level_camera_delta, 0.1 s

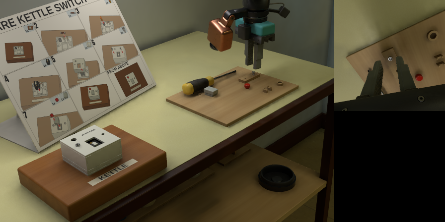R 213 525 1294, -1 100 0, 51 1 -86, 24. Camera 577, -2 46 89, 100 5 0

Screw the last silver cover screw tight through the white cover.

R500503499500482499500
